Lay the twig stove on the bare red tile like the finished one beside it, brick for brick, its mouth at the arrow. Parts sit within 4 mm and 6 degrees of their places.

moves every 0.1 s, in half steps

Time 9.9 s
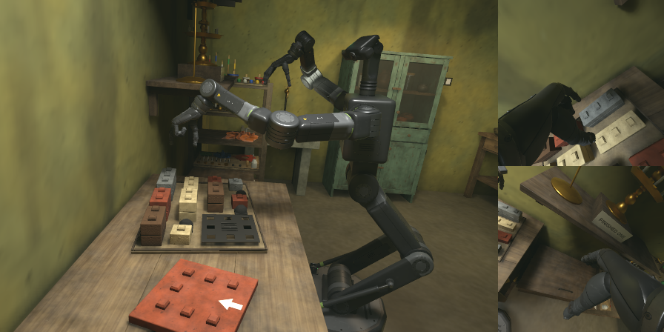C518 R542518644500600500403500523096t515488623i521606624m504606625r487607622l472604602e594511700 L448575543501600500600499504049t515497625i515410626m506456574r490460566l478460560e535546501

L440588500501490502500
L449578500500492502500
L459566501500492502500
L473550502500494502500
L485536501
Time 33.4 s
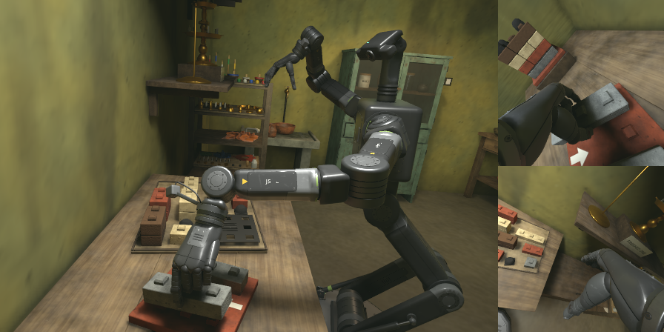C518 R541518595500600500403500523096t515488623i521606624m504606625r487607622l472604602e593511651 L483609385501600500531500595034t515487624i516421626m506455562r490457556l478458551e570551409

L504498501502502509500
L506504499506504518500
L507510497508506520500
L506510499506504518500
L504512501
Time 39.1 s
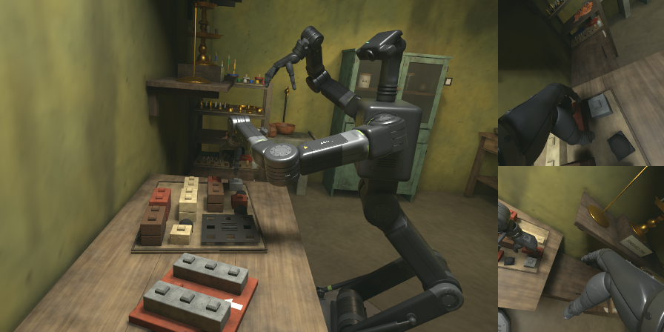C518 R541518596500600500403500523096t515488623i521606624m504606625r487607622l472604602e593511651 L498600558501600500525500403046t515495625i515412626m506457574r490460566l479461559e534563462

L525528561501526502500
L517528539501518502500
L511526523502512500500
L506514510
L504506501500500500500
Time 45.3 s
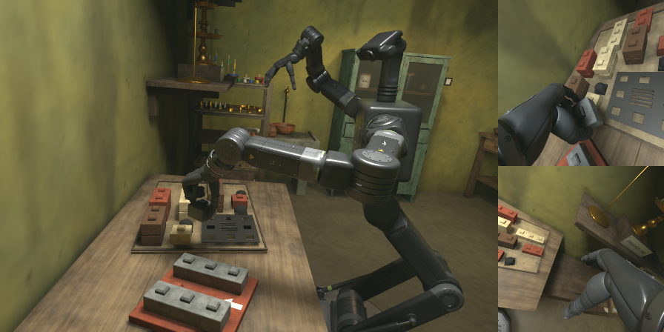C518 R541518595500600500403500523096t515488623i521606624m504606625r487607622l472604602e592511651 L481593444500600500582500443033t515486624i516421626m506455563r490457556l478458551e573548407

L483514389498478500500
L482516393500478502500
L483518391500478502500
L484520395500478502500
L486522402498480500500
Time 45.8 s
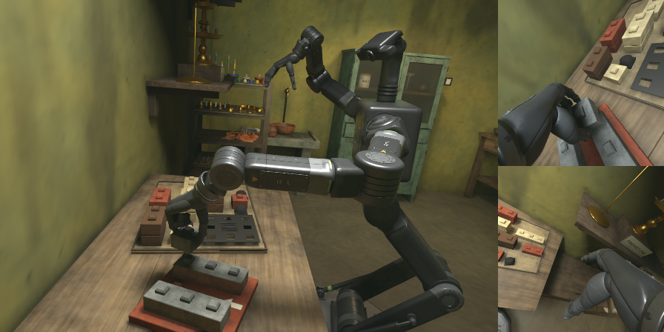C518 R541518595500600500403500523096t515488623i521606624m504606625r487607622l472604602e593511651 L476598416500600501592500460033t514486624i516421626m506455563r490457556l478458551e575548406

L489522417498482500500
L491518434498486500500
L494516455500490502500
L496514472500494502500
L499508485
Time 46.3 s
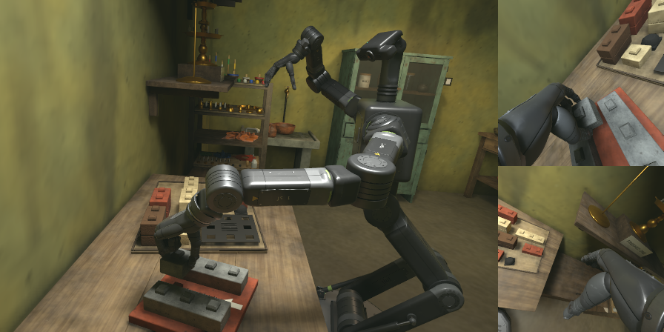C518 R541518595500600500403500523096t515488623i521606624m504606625r487607622l472604602e593512651 L474604403500600500595500469033t514486624i516421626m506455563r490457556l478458551e572551408

Lt503473495
L501496502498500500500
hold
hold
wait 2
L503494503
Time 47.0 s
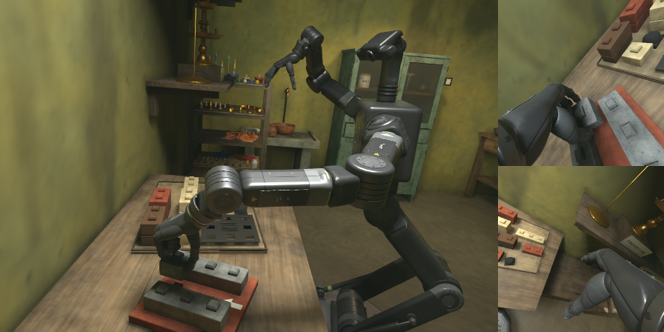C518 R541518595500600500403500523096t515488623i521606624m504606625r487607622l472604602e593512651 L473604403500600500595500469033t515486624i516421626m506455563r490457556l478458551e571551408

L503492505
hold
hold
hold
L501508504502500500500
L499522504504502501500
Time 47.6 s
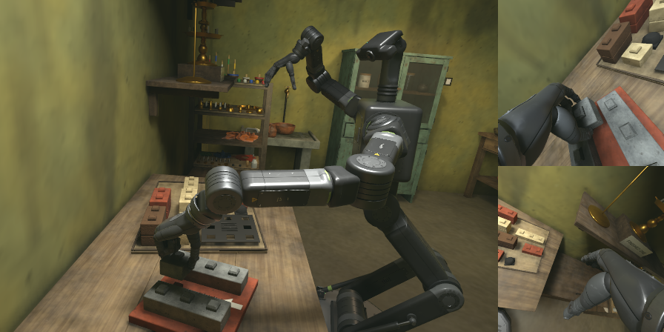C518 R541518595500600500403500523096t515488623i521606624m504606625r487607622l472604602e593511651 L473605403500600500595500469033t515486624i516421626m506455563r490457556l478458551e571551408

L499536504
L502540500
L504536501
L503530505e497504503
L503526505
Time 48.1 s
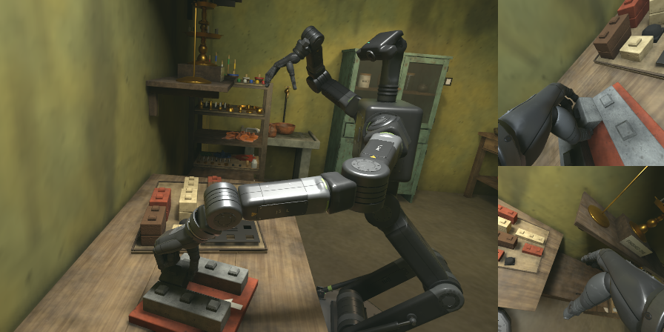C518 R541518595500600500403500523096t515488623i521606624m504606625r487607622l472604602e593511651 L473612403498600502595502469033t515486624i515421625m506455563r490457556l478458551e570554410

L503528505
L501530504
L501530502
hold
L503528503
hold
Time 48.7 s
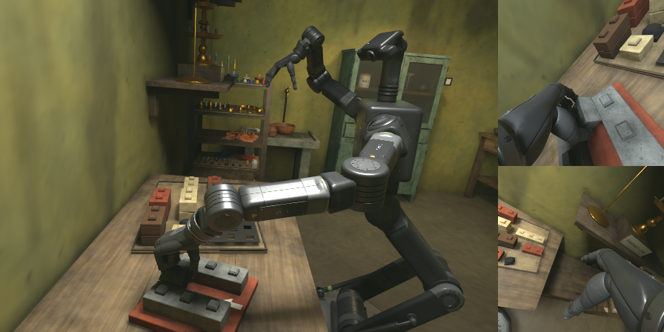C518 R542518596500600500403500523096t515488623i521606624m504606625r487607622l472604602e592511651 L473612403498600502595502469033t515486624i515421625m506455563r490457556l478458551e570554410

hold
L503516503
L503506503
L501492502
L501480502t502472494i503527494
L501478502
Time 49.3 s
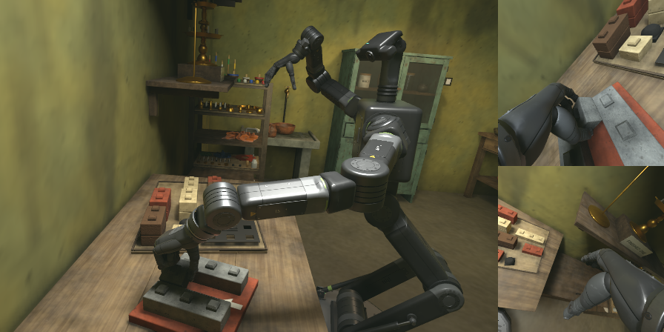C518 R541518595500600500403500523096t515488623i521606624m504606625r487607622l472604602e592512651 L473611403500600501595501468034t515487624i516421625m506455563r490457556l478458551e570553409

hold
L503490503
hold
hold
hold
Lt502473495i501526495
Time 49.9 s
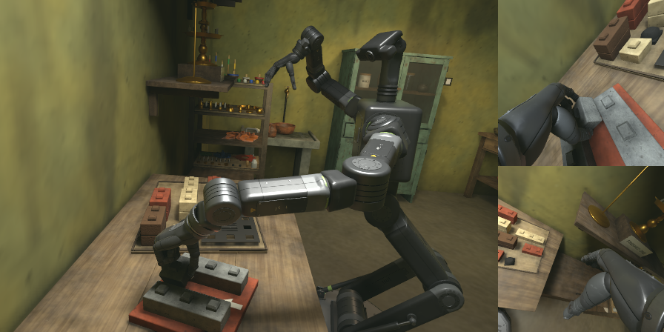C518 R541518595500600500403500523096t515488623i521606624m504606625r487607622l472604602e593512651 L473610403500600501595501468034t515487624i517421625m506455563r490457556l478458551e570553409

L502496500
hold
Lt502475495i502524495
Lt502476496i502523495
Lt502477496i502522496
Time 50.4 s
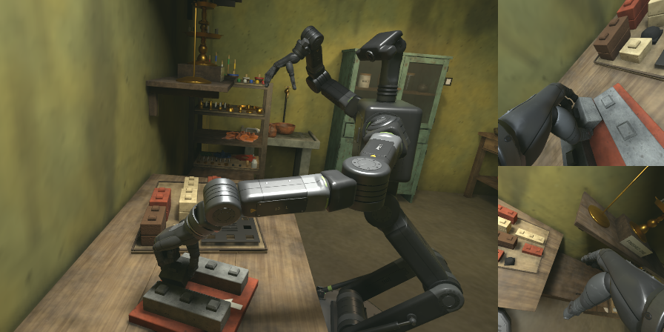C518 R541518595500600500403500523096t515488623i521606624m504606625r487607622l472604602e593512651 L473610403500600501595501468034t515487624i515421625m506455563r490457556l478458551e570553409

hold
L502498500505500497500t502478496i503521496
L501502496514502495500t501478496
L497506493520502492500t501477496i502522496
L497508493523502491500t501475496i502524495
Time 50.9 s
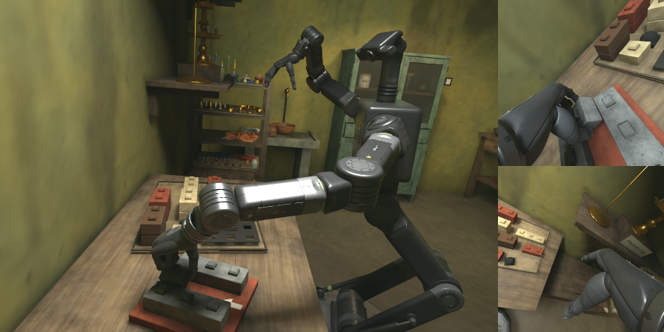C518 R541518595500600500403500523096t515488623i521606624m504606625r487607622l472604602e593512651 L473611403503600509595500468034t515487624i515421626m506455563r490457556l478458551e566555412

L497508493520502492500t501474495i502525494
L499508494516502493500
L501512496512502495500
L502516499505500497500
L502518499
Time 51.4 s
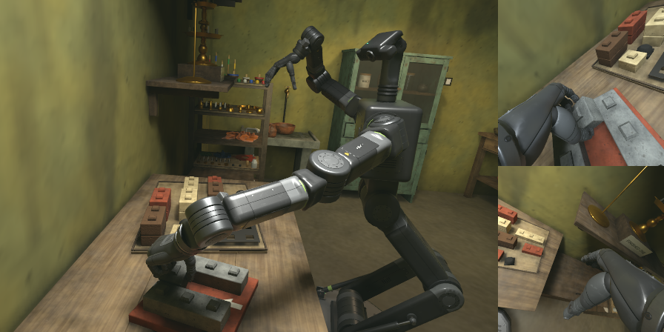C518 R541518596500600500403500523096t515488623i521606624m504606625r487607622l472604602e592511651 L472612403507597523594501466034t517488624i515422625m506455563r490457556l478458551e553556423

L505518497
L503518497t499472494
L503518497i503525495
L503518497t499471494i503526494
hold
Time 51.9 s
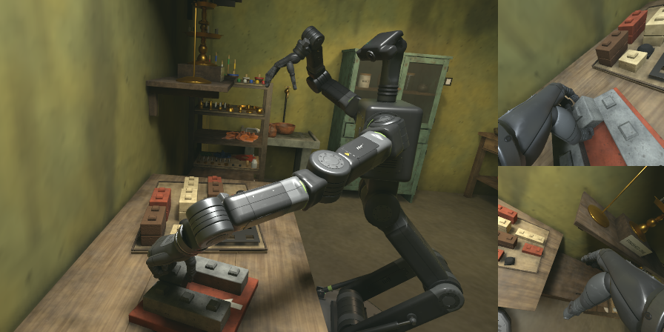C518 R541518596500600500403500523096t515488623i521606624m504606625r487607622l472604602e592511651 L472613403507597523594501467034t517487624i516422625m506455563r490457556l478458551e553556423

hold
L503508497
L503496497
L503484497
L503472497t498472495i502525495
L505472497
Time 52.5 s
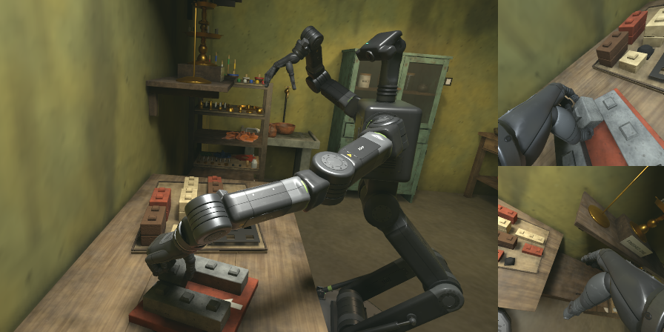C518 R540518595500600500403500523096t515488623i521606624m504606625r487607622l472604602e592511651 L472610402508597522594500466034t516487624i516422625m506455563r490457556l478458551e556555421

hold
Lt502475495i503525495
hold
Li502524495
Lt504474495i501526494
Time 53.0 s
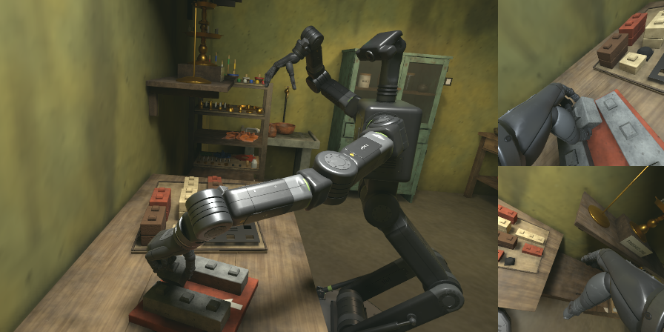C518 R541518595500600500403500523096t515488623i521606624m504606625r487607622l472604602e593512651 L473609402508597522594500466033t512486624i517421625m506455563r490457556l478458551e556555420

Lt504473495i501527494
L503494503
Lt504473495
Li503526495
Lt503474495i503525495
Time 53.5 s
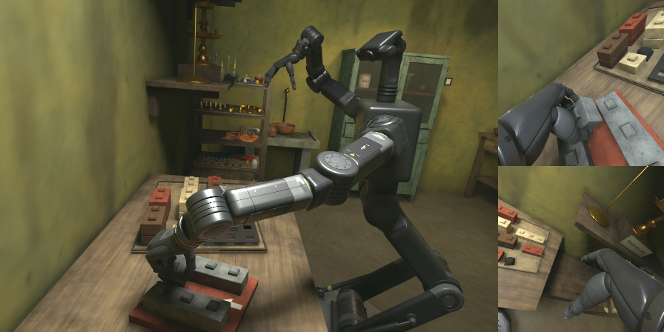C518 R541518595500600500403500523096t515488623i521606624m504606625r487607622l472604602e593512651 L473609402508597522594500466034t515487624i515421625m506455563r490457556l478458551e557555420

hold
hold
hold
hold
Le497510505
hold
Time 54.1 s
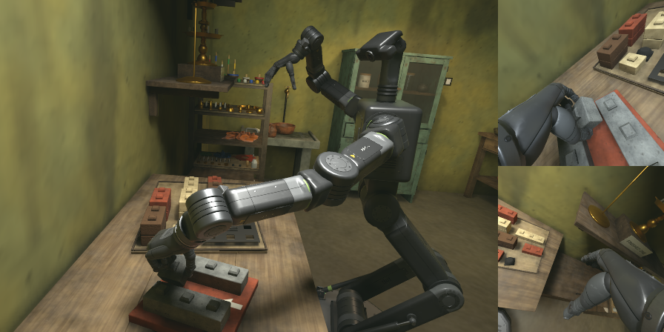C518 R541518595500600500403500523096t515488623i521606624m504606625r487607622l472604602e593512651 L473609402508597522594500466034t515487624i515421625m506455563r490457556l478458551e557555420

Le496514509
hold
Le493514511
hold
Le493514511
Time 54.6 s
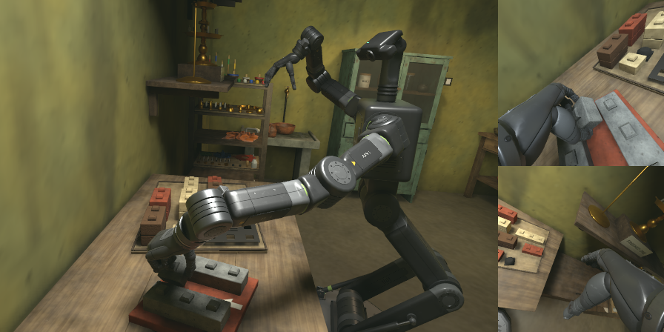C518 R541518595500600500403500523096t515488623i521606624m504606625r487607622l472604602e593511651 L473609402508597522594500466034t515487624i515421625m506455563r490457556l478458551e556559422

hold
Le491512512
hold
Le490508514
hold
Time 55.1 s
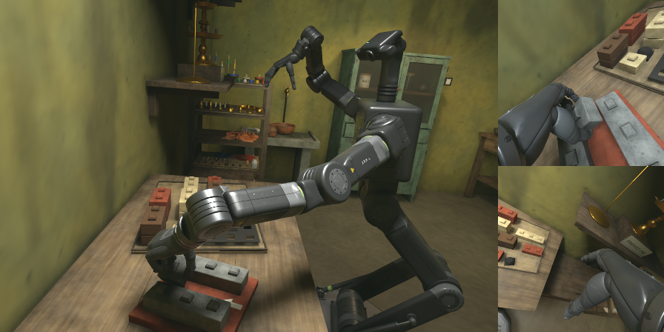C518 R541518595500600500403500523096t515488623i521606624m504606625r487607622l472604602e593511651 L473609402508597522594500466034t515487624i515421625m506455563r490457556l478458551e554561424

Le489506514
hold
Le488504516
hold
Le486502515
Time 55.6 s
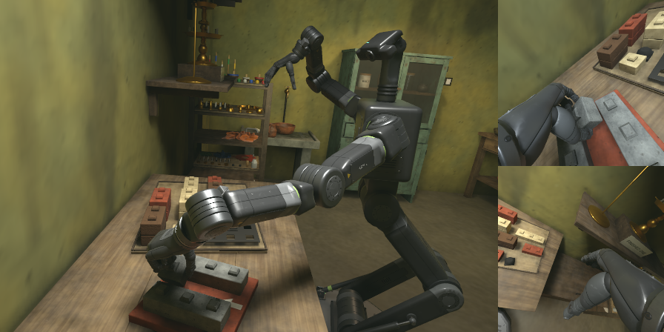C518 R541518595500600500403500523096t515488623i521606624m504606625r487607622l472604602e593511651 L473609402508597522594500466034t515487624i515421625m506455563r490457556l478458551e552563427

hold
Le486498515
Le486494515
L503500503
L504514499504496499500
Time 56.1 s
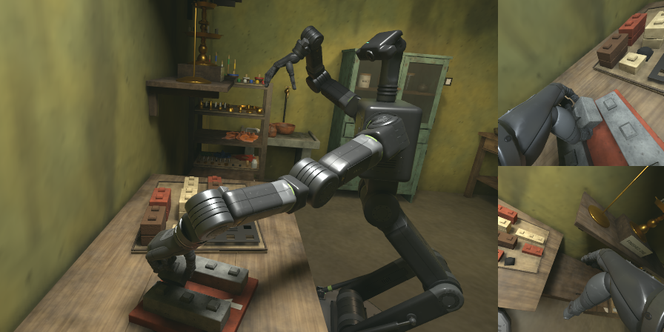C518 R541518595500600500403500523096t515488623i521606624m504606625r487607622l472604602e593511651 L473609402508597522594500466034t515487624i515421625m506455563r490457556l478458551e549562430

L504526499507494497500
L504526499e503452478
L506524499e503456478
L508526500e503482486
L506528501t501472494i502527494
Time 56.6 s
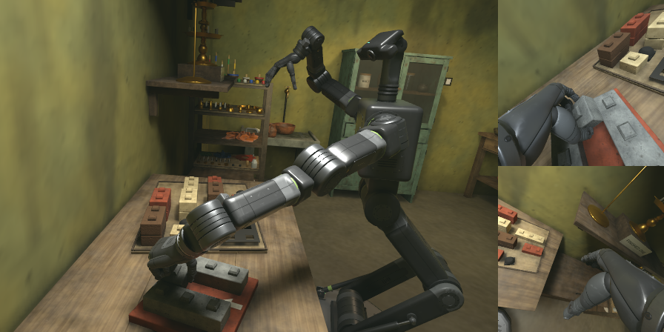C518 R541518596500600500403500523096t515488623i521606624m504606625r487607622l472604602e593511651 L473613403507596526595502469033t516486624i516421625m506455563r490457556l478458551e550554427

L504530501t501470493i502530493
Lt501469493i502531493e501498496
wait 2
L504528499t501470493i503530493
Lt501471494i503529494
hold
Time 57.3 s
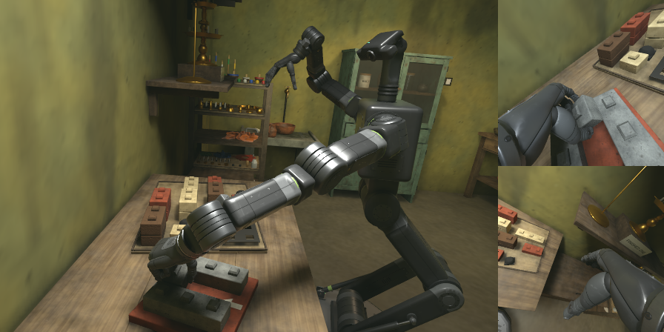C518 R541518596500600500403500523096t515488623i521606624m504606625r487607622l472604602e592511651 L473613403507596526595502469033t516486624i516421625m506455563r490457556l478458551e550553426

L504518499
L500504498
L499492498e493544521
L500482500494500499500
L505478505485500505500t500473494i501526494
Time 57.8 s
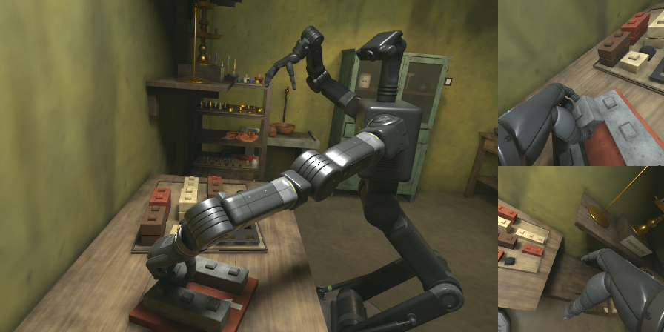C518 R541518595500600500403500523096t515488623i521606624m504606625r487607622l472604602e592511651 L473612402508597525595500468033t516486624i516421626m506455563r490457556l478458551e549560429

L508476508478498507500t501475495i502524495
L510476511473500510500t502476496
L506474510469500511500t502477496i503522496
L504480509467500511500i501522496
L504484509465500510500t502476496i501523496
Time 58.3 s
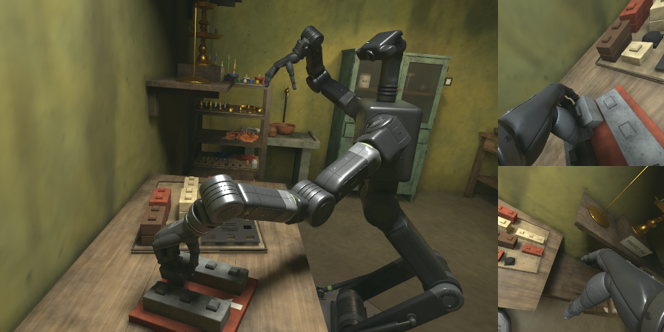C518 R541518595500600500403500523096t515488623i521606624m504606625r487607622l472604602e593511651 L473607403500600501595500469034t515486624i516421626m506455563r490457556l478458551e552581439

L503488507473500508500t502475495i501524495
hold
hold
hold
L504496501
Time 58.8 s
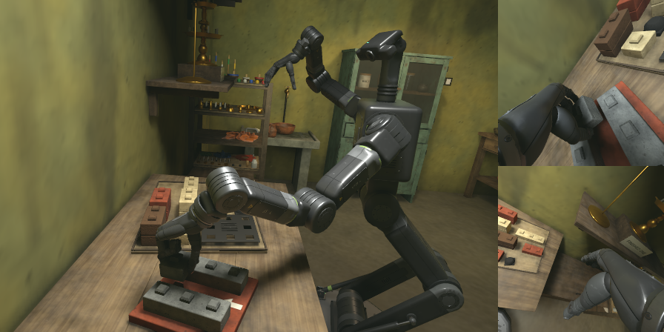C518 R541518595500600500403500523096t515488623i521606624m504606625r487607622l472604602e593511651 L473606403496599489595500469034t516486624i514421625m506455563r490457556l478458551e554585441

Lt501476496
L504498501
L501504502501502502500
L501508502
L502508500500500502500t501477496i504523496
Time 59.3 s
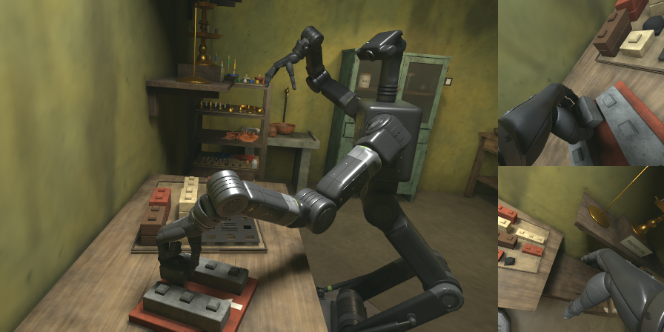C518 R541518595500600500403500523096t515488623i521606624m504606625r487607622l472604602e593511651 L473608403495599490595501468034t516487624i514421625m506455563r490457556l478458551e554586441

L502506500
L502504500496500501500
L502502500496500501500t501474495i502525495
L503504503493500503500t501472494i502527494
L503506505493500503500
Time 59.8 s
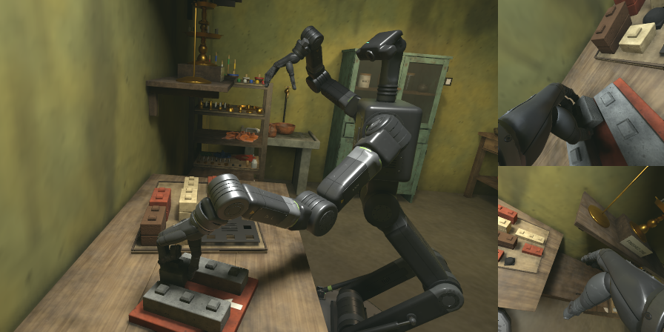C518 R541518595500600500403500523096t515488623i521606624m504606625r487607622l472604602e593511651 L473610403494599486595501469034t515486624i516421626m506455563r490457556l478458551e555588442

L503508505493500503500
L503508503493500503500t502472494
L503508503
L503508503498500501500t502473495i502526494
L501508502498500501500
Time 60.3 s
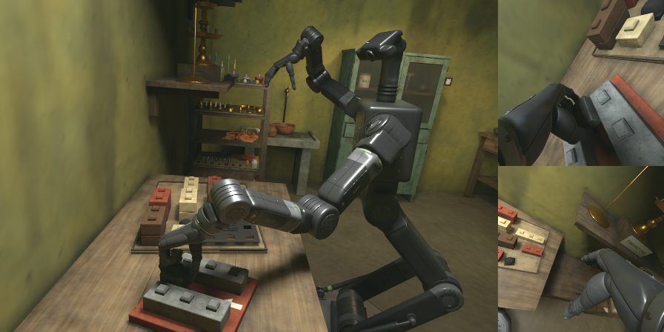C518 R541518595500600500403500523096t515488623i521606624m504606625r487607622l472604602e593511651 L473613403493598482595501469033t515486624i516421625m506455563r490457556l478458551e557591443

L501508502t503474495
L501508502t502475495i502524495
L501508502
L504506501t502476496
L504506501i502523496
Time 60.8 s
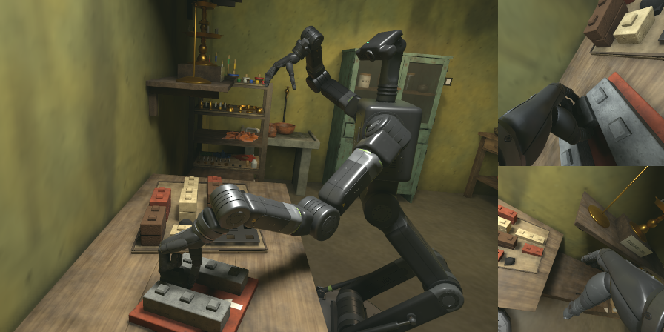C518 R541518595500600500403500523096t515488623i521606624m504606625r487607622l472604602e593511651 L473616403492598481595501469034t516486624i515421625m506455563r490457556l478458551e558592444

L503506503
L501506502
L501504502
hold
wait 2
L502502500t501488499i501511499
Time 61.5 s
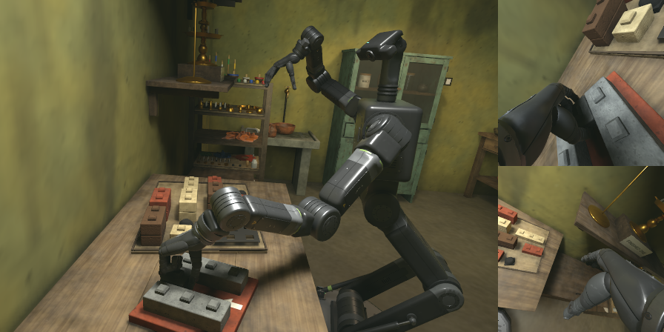C518 R541518595500600500403500523096t515488623i521606624m504606625r487607622l472604602e592511651 L473618403492598481595502468035t516487625i515420626m506455563r490457556l478458551e559593444

Lt500501500i500499500
L502500500
L502496500t500501500i500499500
L502486500t500502500i500498500
L501472504t500503500i500497500
L499452514500498500500t500508500i500492500m500501505r500502503l500501501e484490508
L497440530502496499500t500512500i500487500m500501506r500502507l501502505
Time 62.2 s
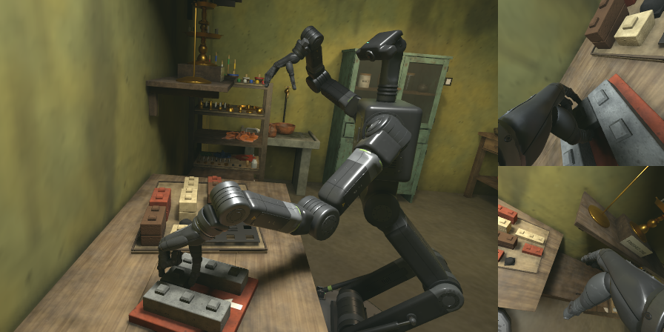C518 R541518595500600500403500523096t515488623i521606624m504606625r487607622l472604602e592511651 L473613404493598481595501469042t515492625i515414626m506456564r490458557l478459551e557592444

L492438560504492499500t500515500i500485500m500500506l500501504
L490444584505488497500t500515499i501486499m500500506r500500503l501502504
L494456605507484497500i501493498m500500505r500500502l501502503
L500468613507482497500i500497499r500500502l501501503
L509482617509482498500m500500502r500500502
